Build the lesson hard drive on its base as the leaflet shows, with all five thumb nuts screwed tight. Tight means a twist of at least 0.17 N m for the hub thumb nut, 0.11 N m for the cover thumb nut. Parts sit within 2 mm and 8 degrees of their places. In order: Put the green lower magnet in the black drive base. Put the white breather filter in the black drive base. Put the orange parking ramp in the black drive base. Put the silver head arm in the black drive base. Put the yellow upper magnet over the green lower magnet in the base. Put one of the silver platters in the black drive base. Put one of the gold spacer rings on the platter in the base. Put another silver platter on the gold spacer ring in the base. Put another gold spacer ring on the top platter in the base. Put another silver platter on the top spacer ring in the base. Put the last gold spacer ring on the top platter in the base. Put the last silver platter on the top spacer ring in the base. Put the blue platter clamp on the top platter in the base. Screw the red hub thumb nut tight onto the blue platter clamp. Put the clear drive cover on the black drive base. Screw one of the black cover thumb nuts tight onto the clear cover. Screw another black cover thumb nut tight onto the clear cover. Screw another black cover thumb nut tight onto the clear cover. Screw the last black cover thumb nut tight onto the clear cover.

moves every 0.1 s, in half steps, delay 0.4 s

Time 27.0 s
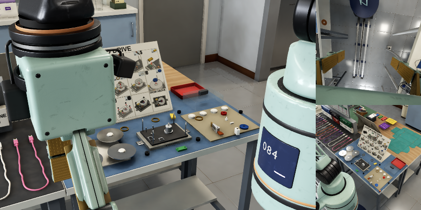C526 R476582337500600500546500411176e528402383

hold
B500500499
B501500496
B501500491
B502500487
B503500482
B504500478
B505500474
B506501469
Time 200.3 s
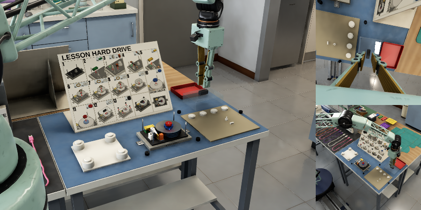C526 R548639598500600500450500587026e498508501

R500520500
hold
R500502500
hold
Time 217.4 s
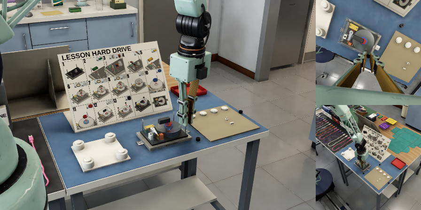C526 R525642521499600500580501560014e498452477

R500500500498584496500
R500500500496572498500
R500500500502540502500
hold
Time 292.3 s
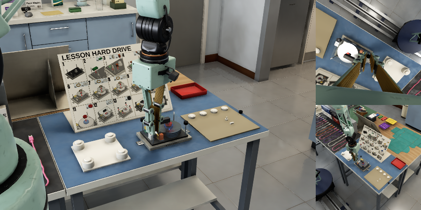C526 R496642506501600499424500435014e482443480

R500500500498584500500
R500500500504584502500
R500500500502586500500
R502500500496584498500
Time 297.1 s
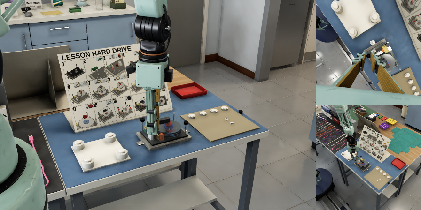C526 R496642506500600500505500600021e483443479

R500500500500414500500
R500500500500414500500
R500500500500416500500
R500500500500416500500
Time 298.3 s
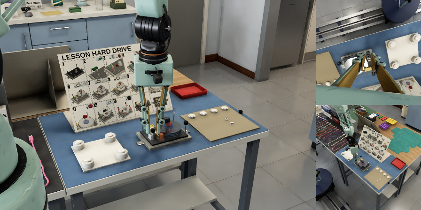C526 R496642506500600500403500478021e483443479

R500500500500414500500
R500500500500416500500
R500500500500416500500
R500500500500416500500
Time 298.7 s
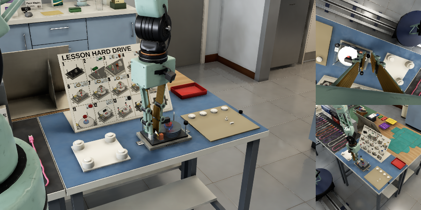C526 R496642506500600500433500425021e483443479

R500500500502416500500
R500500500502416500500
R502500500500416500500
R500500500500434500500
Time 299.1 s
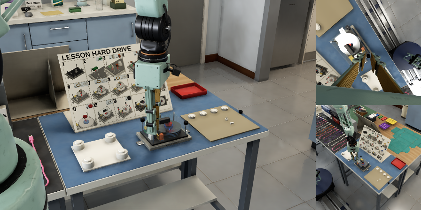C526 R496642506500600500489500401021e483443479

R500500500500466500500
hold
hold
hold
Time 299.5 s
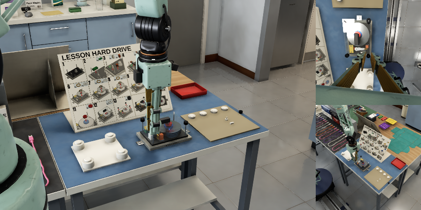C526 R496642506500600500548500412021e483443479

R500500500500502500488
hold
hold
hold
hold
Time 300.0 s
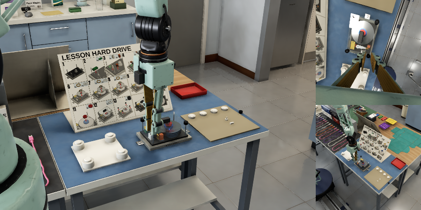C526 R496642506500600500555500416021e483443479

hold
R500500500500518500495
R500502500500550500500
R500502500500576500500
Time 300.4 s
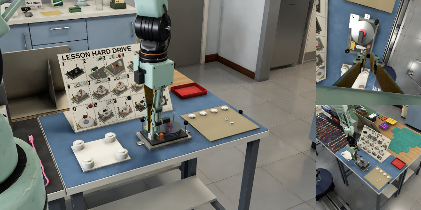C526 R496642506500600500554500416014e483443479

R500502500500584500500
R500502500500584500500
R500502500500584500500
R500502500500586500500
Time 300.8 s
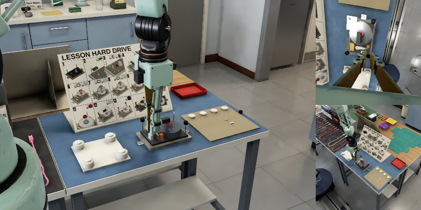C526 R496642506500600500533500406014e483443479

R500502500500586500500
R500502500500584500500
R500502500500584500500
R500502500500584500500
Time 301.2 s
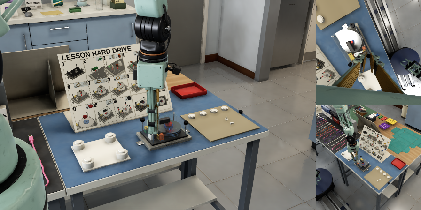C526 R496642506500600500473500404014e483443479

R500502500500584502500
R500502500500584502500
R500502500500586500500
R500502500498586498500
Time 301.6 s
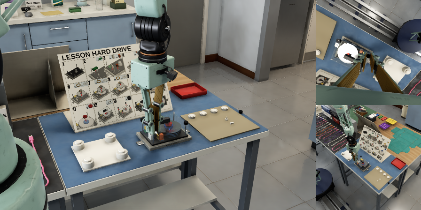C526 R496642506501600500422500437014e482443479

R500502500500584500500
R500502500502584502500
R500502500500584500500
R502500500498584500500
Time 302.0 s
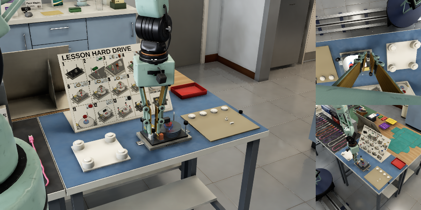C526 R496642506501600500400501494014e482443480

R500500500498584500500
R500500500502586500500
R500500500502586498500
R502500500500586500500
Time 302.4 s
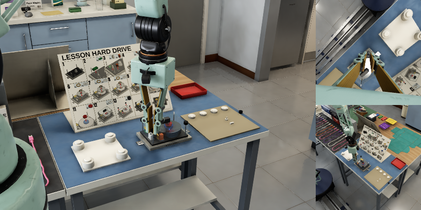C526 R496642506500600500415500553014e483443480

R502500500498584502500
R502500500500586500500
R502502500502586498500
R500502500500586500500
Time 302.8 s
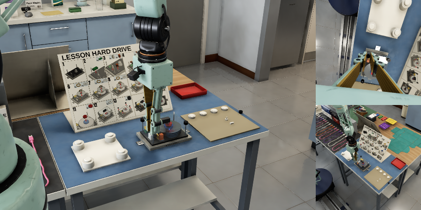C526 R496642506501600501461500592014e483443479

R500500500500586502500
R500500500498586500500
R502500500500584498500
R500500500500586502500
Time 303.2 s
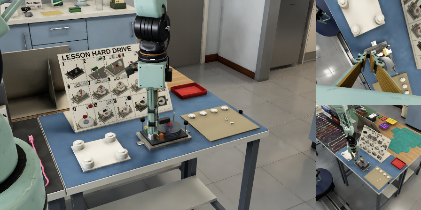C526 R496642506501600501521499598014e483443479

R500500500502586502500
R500500500500586498500
R502500500498586498500
R500500500500586502500
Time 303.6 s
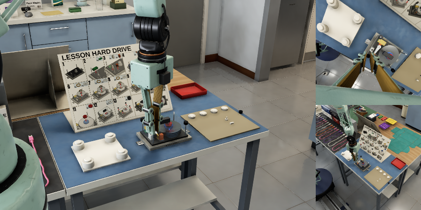C526 R496642506500600500573500568014e483443479

R500500500502584502500
R500500500500558498500
hold
R500500500500504502500
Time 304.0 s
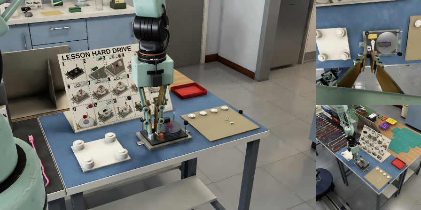C526 R496642506500600499599500513014e483443479

hold
hold
R502500500498502498514
R500500500500500500507
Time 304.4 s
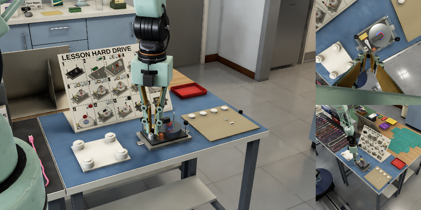C526 R496642506500600499598499480014e483443479

hold
R500500500500500500500
R500500500500498500500
R500500500500472500500
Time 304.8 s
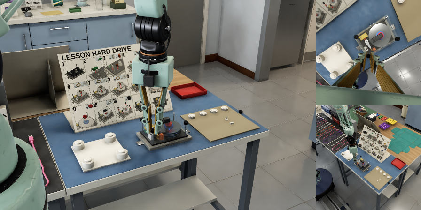C526 R496642506500600500598500479016e483443479

R500500498500438500500
R500500500500418500500
R500500500500414500500
R500500500500414500500
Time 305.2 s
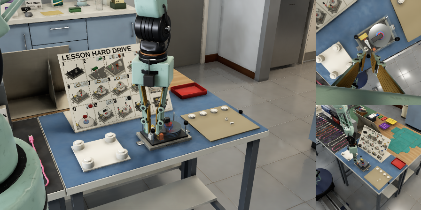C526 R496642506500600500598500482021e483443479

R500500500500414500500
R500500500500414500500
R500500500500414500500
R500502500500414500500
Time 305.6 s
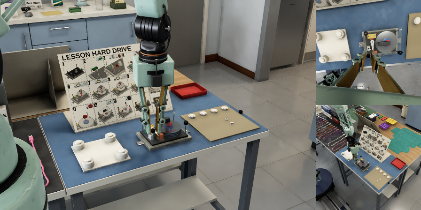C526 R496642506500600500592500538021e483443479

R500500500500414500500
R500500500500414500500
R500500500500414500500
R500500500500414500500
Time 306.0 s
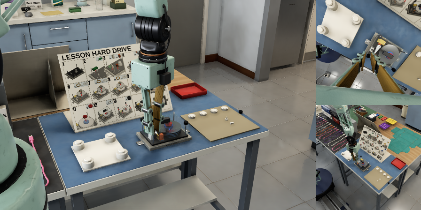C526 R496642506500600500559500581021e483443479

R500500500500414500500
R500500500500414500500
R500500500500414500500
R500500500500414500500
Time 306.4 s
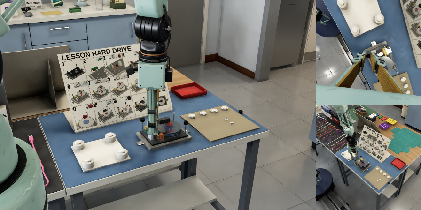C526 R496642506500600500492500600021e483443479

R500500500500414500500
R500500500500414500500
R500500500500414500500
R500500500500414500500
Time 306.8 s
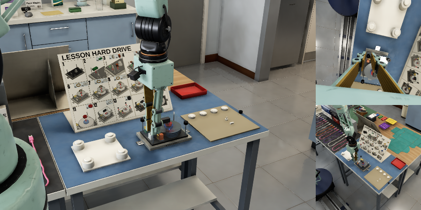C526 R496642506500600500441500581021e483443479

R500500500500414500500
R500500500500414500500
R500500500500414500500
R500500500500414500500
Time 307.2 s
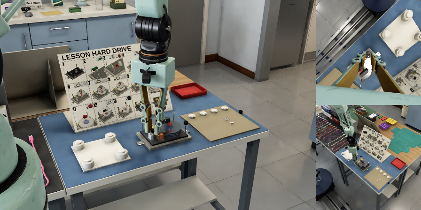C526 R496642506500600500405500531021e483443479

R500500500502414500500
R500500500502414500500
R502500500500414500500
R500500500500414500500
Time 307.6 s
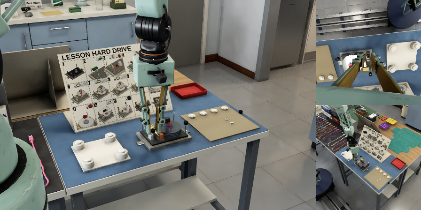C526 R496642506500600500408500462021e483444479

R500500500500416500500
R500500500500442498500
R500500500500474500500
R500500498500496500500
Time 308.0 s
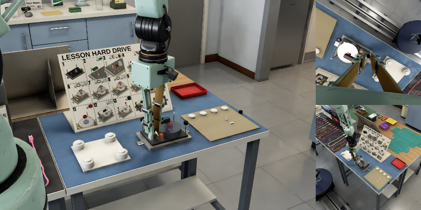C526 R496642506500600500441500419021e483443479

hold
hold
R500500500500500500488
hold
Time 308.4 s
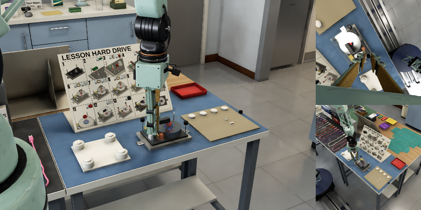C526 R496642506500600500480500402021e483443479

hold
hold
R500500500500502500500
R500500500500528500495
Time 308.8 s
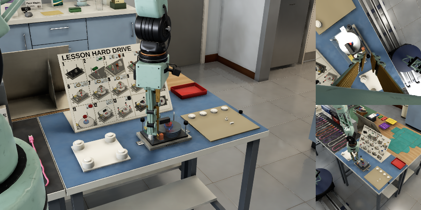C526 R496642506500600500479500402020e483443479

R498500500500562500500
R498500500500582500500
R500500500500586500500
R500500500500586502500
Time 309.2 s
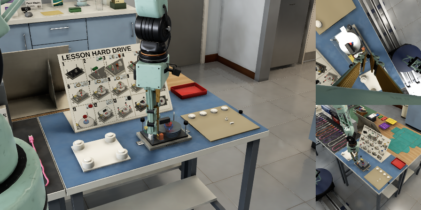C526 R496642506500600500477500403014e483443479

R500500502500588502500
R500500502500588500500
R500500502498586498500
R500500502502584500500
